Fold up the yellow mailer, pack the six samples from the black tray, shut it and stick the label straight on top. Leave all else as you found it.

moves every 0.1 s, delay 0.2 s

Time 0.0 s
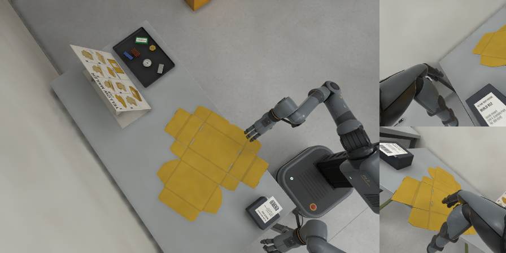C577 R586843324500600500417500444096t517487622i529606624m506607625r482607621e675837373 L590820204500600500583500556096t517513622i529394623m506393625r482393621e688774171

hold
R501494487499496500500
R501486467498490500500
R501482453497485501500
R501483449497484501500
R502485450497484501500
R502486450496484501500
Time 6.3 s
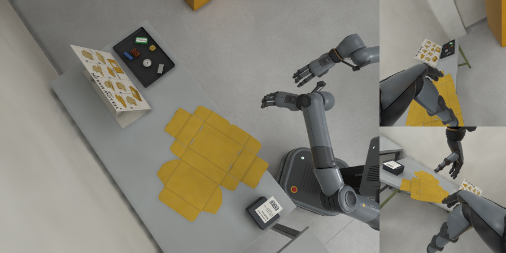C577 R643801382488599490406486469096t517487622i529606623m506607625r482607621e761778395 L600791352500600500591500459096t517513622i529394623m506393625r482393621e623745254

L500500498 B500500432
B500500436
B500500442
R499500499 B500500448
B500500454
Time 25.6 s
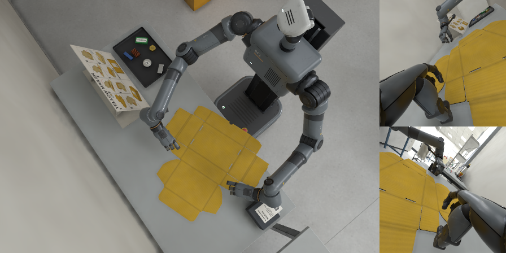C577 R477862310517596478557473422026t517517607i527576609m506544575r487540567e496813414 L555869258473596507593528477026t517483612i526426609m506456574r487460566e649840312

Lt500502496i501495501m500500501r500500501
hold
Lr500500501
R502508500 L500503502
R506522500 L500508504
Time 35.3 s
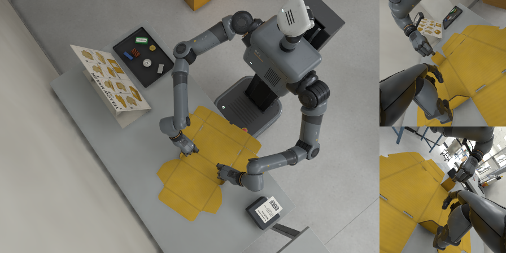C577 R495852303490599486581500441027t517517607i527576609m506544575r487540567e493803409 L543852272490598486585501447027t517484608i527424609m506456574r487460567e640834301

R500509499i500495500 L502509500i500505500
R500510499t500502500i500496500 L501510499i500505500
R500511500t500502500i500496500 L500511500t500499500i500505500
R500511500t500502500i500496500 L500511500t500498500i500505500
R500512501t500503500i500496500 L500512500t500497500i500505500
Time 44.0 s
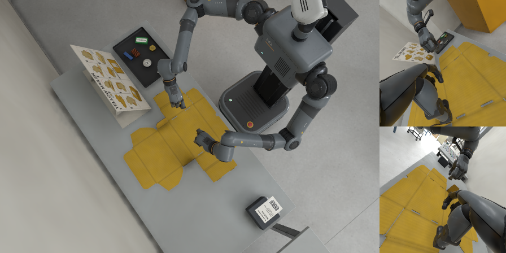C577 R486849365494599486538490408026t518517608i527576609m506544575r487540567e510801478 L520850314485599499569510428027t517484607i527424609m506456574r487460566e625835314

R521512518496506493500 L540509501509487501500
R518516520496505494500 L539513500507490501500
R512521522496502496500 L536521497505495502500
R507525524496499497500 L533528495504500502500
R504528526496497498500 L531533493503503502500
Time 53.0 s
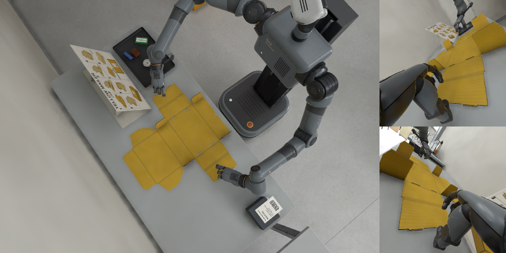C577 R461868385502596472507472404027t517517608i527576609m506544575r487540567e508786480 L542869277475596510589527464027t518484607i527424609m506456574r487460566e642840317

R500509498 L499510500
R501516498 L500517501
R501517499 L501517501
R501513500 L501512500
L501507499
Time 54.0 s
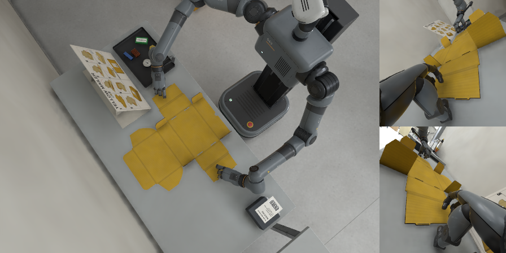C577 R462874385501596472507472404026t517518607i527576609m506544575r487540567e508790478 L543875277475596510589527464026t517483607i527424609m506456574r487460566e642841318

R506501492 L494501507t500501501
R505501493 L494500507
R504496495t501500500 L496495505
R504492496 L496491505
R503493496t503502499 L497492504t502498499
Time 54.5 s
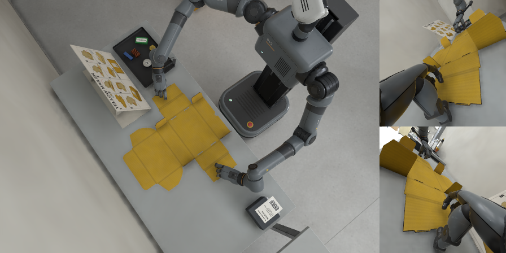C577 R463873382501596473507473404029t516515608i527576609m506544575r487540567e507789478 L541874279475596510589527464029t515485609i527424609m506456574r487460566e642841319

Lt503497499
R504498497t503503499 Lt504497498
Rt504503499 Lt504496498
R503499496501500499500t504504499 L498499503t505496498
R505494494506500499500t504504498e495485492 L496494505499500495500
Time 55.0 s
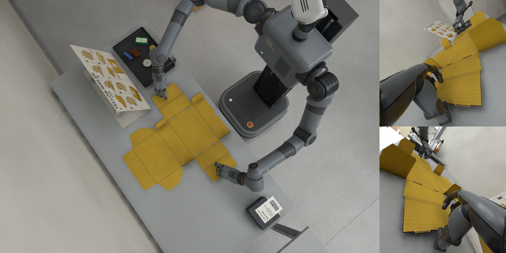C577 R463871382501596473507473404029t516514608i527576609m506544575r487540567e508788478 L541872279475596509589527464029t515485608i527424609m506456574r487460566e642841319

R507489491511500500500t504505498e493475488 L493489508496500490500t505496498
R508486488513500500500t505505498e492472484 L491486510495500487500
R509487486514500500500t505505498e494475482 L490488512496500486500
R511489484515500500500e494476479 L488489515496500486500t505496498
R513490483514500500500t505505498 L487490517496500487500t505496498
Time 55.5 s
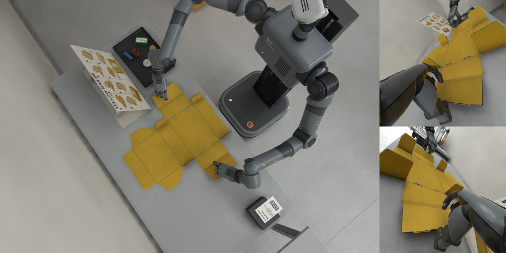C577 R464866381500600492508492401028t516515608i527576609m506544575r487540567e505777472 L540867281493600502592507462028t516484608i527424609m506456574r487460566e638838314

R515490480512501500500 L485491519497499489500
R515492480508501500500t506505498 L486492519498499492500
R508492490499500499500 L493492510501500500500t505497499
R500494503491500498500 L502492499504500508500t504499500
R492497513486501499500t500500501 L509496489505499514500t500501501
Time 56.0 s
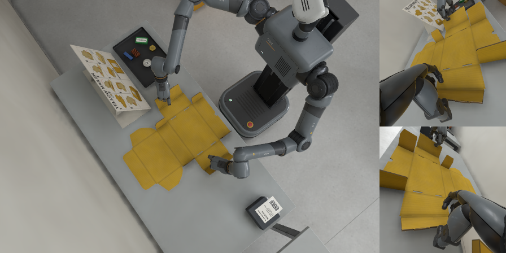C577 R469859375499600509508509401024t520520606i527576609m506544575r487540567e503770465 L536860287509600496592491462024t520480606i527424609m506456574r487460566e631834311

R490501517483501500500t497497502 L513502486506500516500t497503501
R489510517483500499500t496497502 L514510485506500516500
R489517515484500499500t497497501 L512517485506500515500t498502501
R489523514484500499500 L511523485506500515500
R491524513485500499500 L510524486505499514500
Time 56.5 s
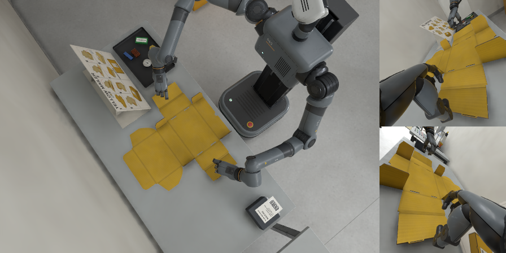C577 R465862381502598480507480402026t518517608i527576609m506544575r487540567e507779477 L540863281481598508591521463026t518483607i527424609m506456574r487460566e641839316

R495515509491500500500 L507515492503499508500t499500500
hold
hold
L500501500500500500500
hold
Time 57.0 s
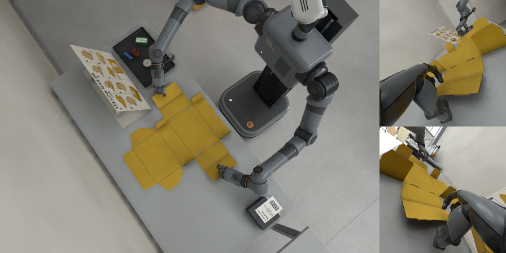C577 R462868384502594466507466406027t517516608i527576609m506544575r487540567e509788480 L542869277468594513587534465027t517483608i527424609m506456574r487460566e643842319

hold
Re501505501
R501500500e504513505
Re507519508
R501500499e508522507
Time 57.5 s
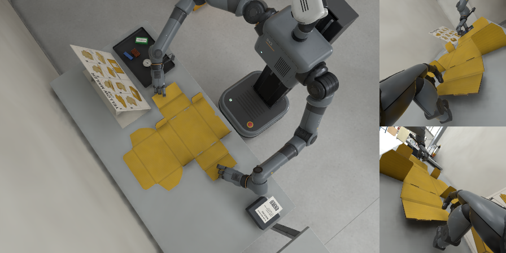C577 R462868384502594466507466406027t517516608i527576609m506544575r487540567e509791481 L542869277468594513587535465027t517483608i527424609m506456574r487460566e643841319

Re509523506
Re509526504
R501500500499499500500e510527503
R501500499e512529501
R500500499500500500500e513531499
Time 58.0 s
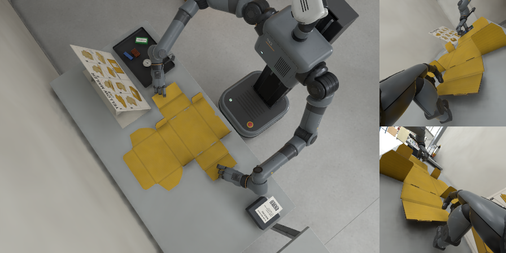C577 R462868384502594466507465406027t517516608i527576609m506544575r487540567e515804484 L542869277468594513587534465027t517483608i527424609m506456574r487460566e643842319

Re514532496
Re515533493
Re516533489
R501500499e517534485
Re514527485
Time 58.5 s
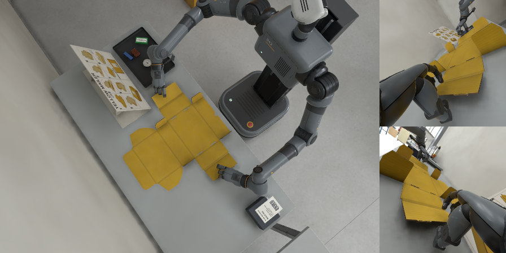C577 R462868384502594465507465406027t517516608i527576609m506544575r487540567e522821482 L542869277468594513587534465027t517483608i527424609m506456574r487460566e643841319

R500500500
hold
R500500500
hold
hold
R502503497 L499504502
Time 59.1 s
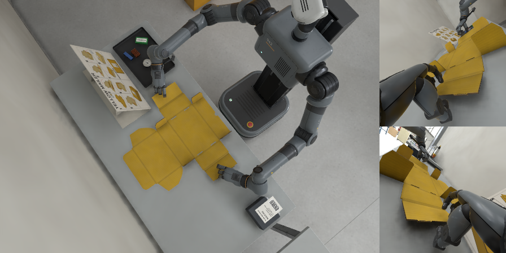C577 R462869384502594466506466406027t517516608i527576609m506544575r487540567e526828478 L542869277468594513587534465027t517483608i527424609m506456574r487460566e643841319

R505507494 L497510504
R507507491 L493510508
R508505488 L490505512
R507502491 L493501510
L497500505500501500500
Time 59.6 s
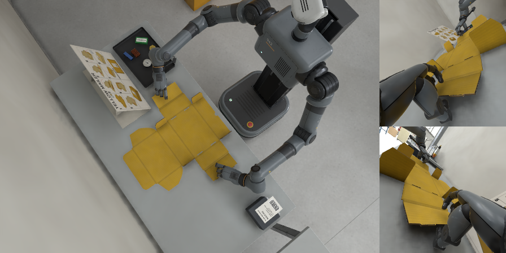C577 R465871381502594466506466406027t517516608i527576609m506544575r487540567e527829477 L539873281468594513587534465027t517483608i527424609m506456574r487460566e642843321

hold
R500500500 L500500500
hold
hold
R501488498 L499488502
R503476495 L497476505
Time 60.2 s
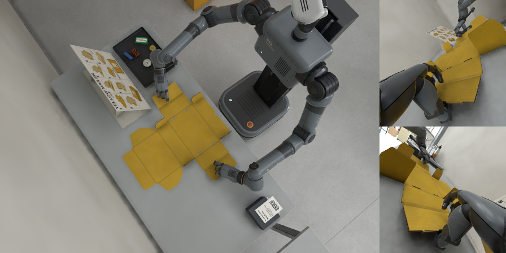C577 R466871380502594466506466406027t517516608i527576609m506544575r487540567e527830477 L539873282468594513587534464027t517483608i527424609m506456574r487460566e642843321

R506470492 L495469508
R508469489 L493468511
R511470485500501500500 L490468514500499500500
R513471482 L486469518
R516472478500502500500t500501500 L483471522501498501500t501500500
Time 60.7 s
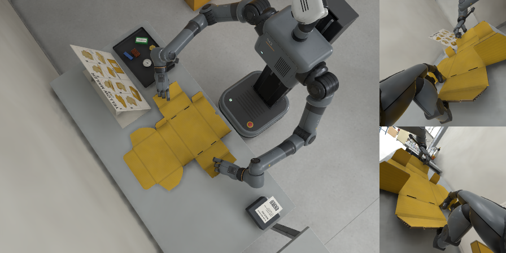C577 R469856375502594466506466406027t517516608i527576609m506544575r487540567e525827478 L536858287468594512587534465027t517483608i527424609m506456574r487460566e641842319

R518474474 L481474526501497501500e488503504
R521480471501503499500t500501499 L479480529500496499500e486504506
R522486469502505499500 L476485531499496498500
R522494467503506500500t501501499 L475492531499495497500
R521500468504506500500 L476499530499495496500
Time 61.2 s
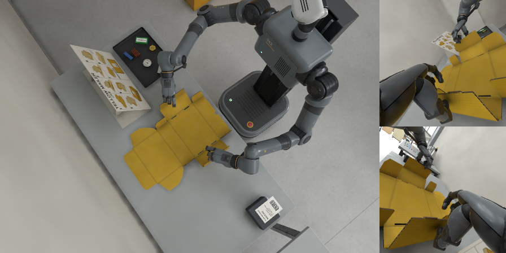C577 R479844361501595468500468405027t517517607i527576609m506544575r487540567e522826473 L525845301469595510590532470027t517484608i527424609m506456574r487460566e635843321

R516509477504502500500 L482509523499498496500
R509519488504496500500 L490518514499503496500
R503527499505492500500 L498526504498507495500
R499531505506489501500 L503531497498510495500
R496532508506489501500t501499501 L505533495498512494500
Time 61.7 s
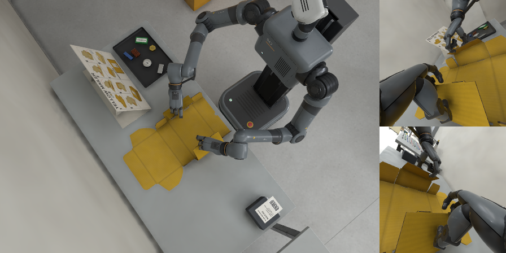C577 R486850351501597476502476403025t517518607i527576609m506544575r487540567e520827466 L518851311477597507592524468026t517483607i527424609m506456574r487460566e629843322

R496531507506489500500 L507538494498512493500
R495531505506490500500t501499501 L505546495498511494500t501504502i500504500
R494530503505490501500t500499501 L503552496500510495500t502506503i499506499
R494527502505492501500t500499501 L499545499500508497500t503505503i499506499
R497514503504494501500 L501517499498506498500
